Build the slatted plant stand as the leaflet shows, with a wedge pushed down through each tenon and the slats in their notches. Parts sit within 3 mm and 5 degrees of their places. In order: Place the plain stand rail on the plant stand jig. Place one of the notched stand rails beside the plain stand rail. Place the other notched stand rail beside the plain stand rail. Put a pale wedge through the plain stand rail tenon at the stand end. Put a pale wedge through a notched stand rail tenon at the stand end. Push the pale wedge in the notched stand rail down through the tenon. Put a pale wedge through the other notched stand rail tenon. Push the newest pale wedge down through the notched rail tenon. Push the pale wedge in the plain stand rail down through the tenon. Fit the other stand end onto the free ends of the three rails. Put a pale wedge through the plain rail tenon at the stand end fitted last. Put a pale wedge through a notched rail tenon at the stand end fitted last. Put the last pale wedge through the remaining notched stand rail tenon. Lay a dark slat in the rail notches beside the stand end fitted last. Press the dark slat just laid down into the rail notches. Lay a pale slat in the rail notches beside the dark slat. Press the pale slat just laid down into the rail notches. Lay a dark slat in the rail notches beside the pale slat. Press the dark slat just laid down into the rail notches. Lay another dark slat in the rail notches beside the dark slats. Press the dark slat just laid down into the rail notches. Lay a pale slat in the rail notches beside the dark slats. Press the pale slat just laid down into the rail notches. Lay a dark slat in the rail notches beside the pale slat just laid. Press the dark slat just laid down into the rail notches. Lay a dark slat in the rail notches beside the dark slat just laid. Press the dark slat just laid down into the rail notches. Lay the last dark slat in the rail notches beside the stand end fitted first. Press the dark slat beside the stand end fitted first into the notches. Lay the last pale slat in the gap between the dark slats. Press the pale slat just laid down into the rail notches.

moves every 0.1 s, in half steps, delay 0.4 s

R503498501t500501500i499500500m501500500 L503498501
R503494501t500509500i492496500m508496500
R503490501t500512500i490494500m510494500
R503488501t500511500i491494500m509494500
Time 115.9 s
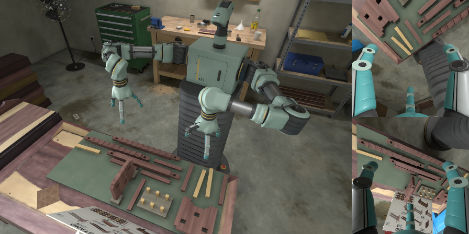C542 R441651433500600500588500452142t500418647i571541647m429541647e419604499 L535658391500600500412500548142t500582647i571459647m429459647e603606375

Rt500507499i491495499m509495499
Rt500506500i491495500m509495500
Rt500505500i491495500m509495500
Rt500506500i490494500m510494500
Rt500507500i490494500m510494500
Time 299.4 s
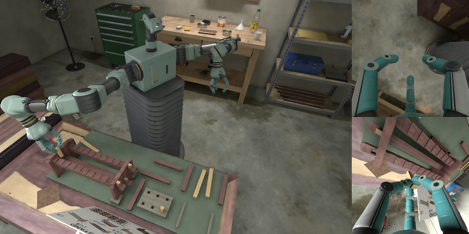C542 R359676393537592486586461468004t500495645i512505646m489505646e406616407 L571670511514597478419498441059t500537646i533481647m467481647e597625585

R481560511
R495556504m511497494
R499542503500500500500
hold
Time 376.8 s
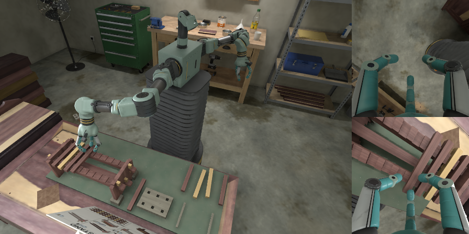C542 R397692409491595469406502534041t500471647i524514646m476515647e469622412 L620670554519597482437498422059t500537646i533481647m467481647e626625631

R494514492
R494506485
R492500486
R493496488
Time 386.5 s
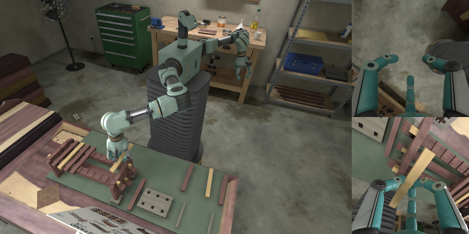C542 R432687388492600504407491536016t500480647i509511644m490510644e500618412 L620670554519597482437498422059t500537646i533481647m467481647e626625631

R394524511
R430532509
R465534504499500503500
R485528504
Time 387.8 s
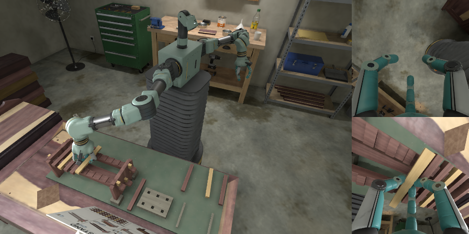C542 R396696391486599505408485535016t500480647i509511644m490510644e469628411 L620670554519597482437498422059t500537646i533481647m467481647e626625631

hold
R502502504502500499500
R503508503504500500500
R505512502506500499500
R503512501
R503508501
R503504501t500510496i497494498m503495498
Rt500503499i499498499m501498499
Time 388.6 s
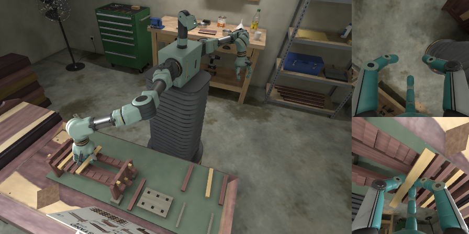C542 R396698391486599507408484535016t500480647i509511644m490510644e469629411 L620670554519597482437498422059t500537646i533481647m467481647e626625631

Rt500499500i501500500m499500500
R501498502t500498500i502501500m498501500
Rt500497499i503501500m497501500
Rt500496499i504502500m496502500
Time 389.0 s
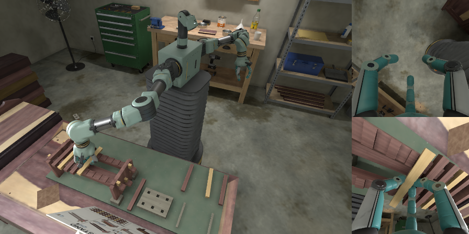C542 R397699391486599508407484534017t500479647i509511644m490511644e469629411 L620670554519597482437498422059t500537646i533481647m467481647e626625631

Rt500496500i510502502m490502502
Ri511501502m490502502
Rt500499500m492501502
Ri504500501
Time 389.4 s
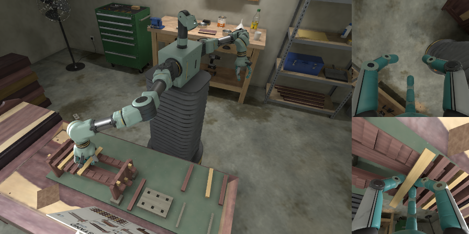C542 R397699391486599508407484534023t500475647i512513644m488513644e469629411 L620670554519597482437498422059t500537646i533481647m467481647e626625631

Rm499499501
Rm499499501
R499494503
R501480502i501499500
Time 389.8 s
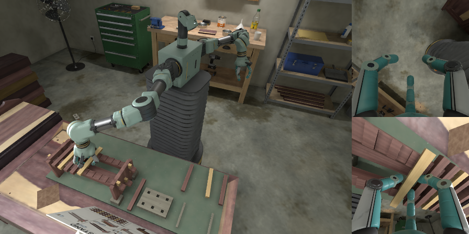C542 R397699391486599508407484534036t500473647i522514646m478514646e469629411 L620670554519597482437498422059t500537646i533481647m467481647e626625631

R506466504496500500500t500498500i503501501m498501500
R515462520486498497500
R524468540472498497500i502501500
R532476565458496494500
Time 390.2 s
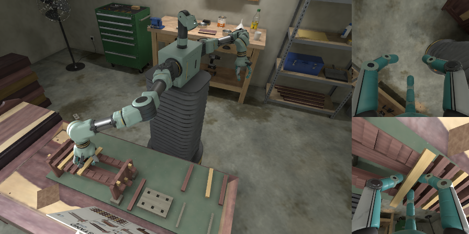C542 R397699391486599508407484534037t500473647i522514646m477513647e469629411 L620670554519597482437498422059t500537646i533481647m467481647e626625631

R539482581447494492500
R541486589442494492500
R540490587443494494500
R529504568455496496500
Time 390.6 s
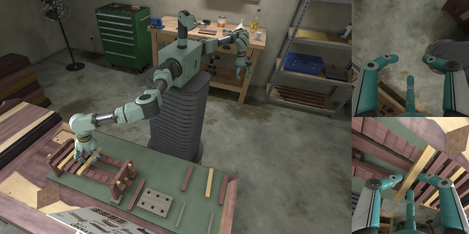C542 R400694395488599496407490535041t500471647i525515647m475514647e475624411 L620670554519597482437498422059t500537646i533481647m467481647e626625631

R520518546469498498500
R509526520484498498500
R501526502
R496516491
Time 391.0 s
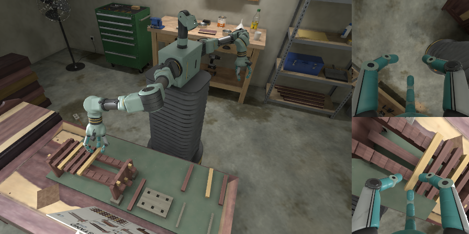C542 R407692408492593464406504533042t500471647i525515647m475514647e476615412 L620670554519597482437498422059t500537646i533481647m467481647e626625631

R494508487
R494500485
R492498486
hold
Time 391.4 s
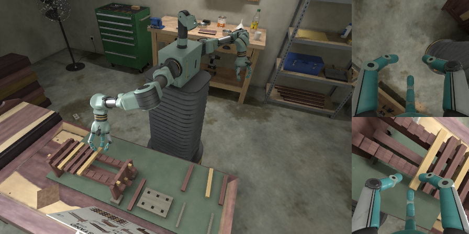C542 R408696409493590458405507532042t500471647i525515647m475514647e472616413 L620670554519597482437498422059t500537646i533481647m467481647e626625631

hold
hold
hold
Rm503501499
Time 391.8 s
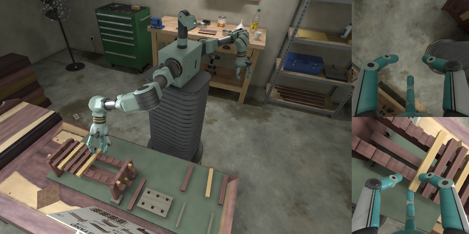C542 R407697407493591458405507532043t500471647i525515647m473514647e472616413 L620670554519597482437498422059t500537646i533481647m467481647e626625631

Rm504501499
hold
Rm505501499
hold
R500494504t500499500
R504490514m505501499
R511482519m505501499
R524472516502500499500
R544466505504500498500m499500500
R577466491508500499500m498499501
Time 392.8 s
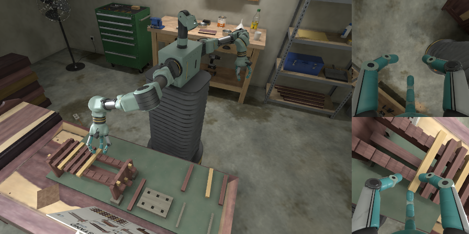C542 R407696407493590458405507532043t500470647i525515647m474515646e472616413 L620670554519597482437498422059t500537646i533481647m467481647e626625631

R610472483512500497500m497499501
R644476475516500497500e661476509
R663478473518500497500e681480522
R674482473520500496500e690486536
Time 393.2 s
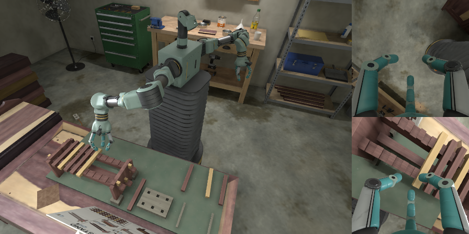C542 R413692408493591459406507532042t500470647i525515647m476515646e479613413 L620670554519597482437498422059t500537646i533481647m467481647e626625631

R674486473520500496500e683488552
R674490473520500496500e674492565
R674498473520500496500
R673506471520500496500
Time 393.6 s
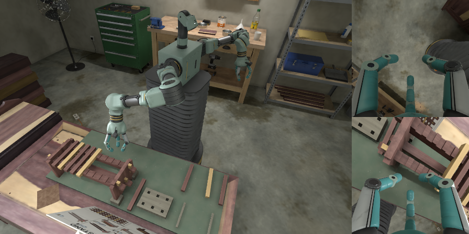C542 R438689404494595468406505533043t500470647i525515647m475514647e506609415 L621670554519597483437498422059t500537646i533481647m467481647e626625631

R671522472520500496500
R666540472520500496500
R660562472518500497500
R652582474518500497500
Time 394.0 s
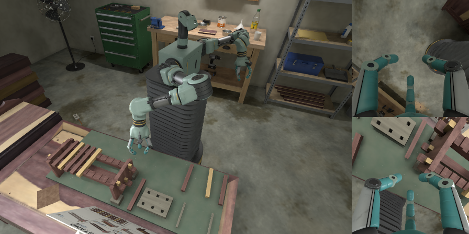C542 R468689399496598479406503533043t500470647i525515647m475514647e533608427 L621670554519597482437498422059t500537646i533481647m467481647e626625631

R642596476516500497500
R632602478515500496500
R616600481514500496500
R590588485509500496500
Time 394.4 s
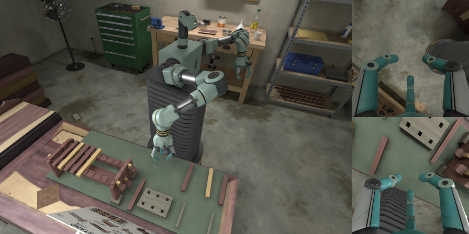C542 R495698395497600490406501534043t500470647i525515647m475514647e549613437 L621670554519597482437498422059t500537646i533481647m467481647e626625631

R563570490506500498500
R533550495
R514532498
R502516499
